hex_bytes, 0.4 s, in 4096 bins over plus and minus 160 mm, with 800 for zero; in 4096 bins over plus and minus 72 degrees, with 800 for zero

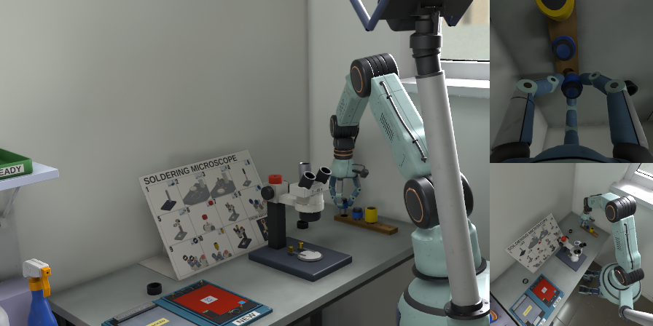R 292 610 1894, -1 100 0, -99 -1 -13, 27, tips 0 -21 147, 20 11 146, -19 11 146. Base. Camera 673, -1 24 97, 100 4 0

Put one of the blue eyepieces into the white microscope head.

A46A144D77B179E7D6E8C800800800800800800800800800800800800
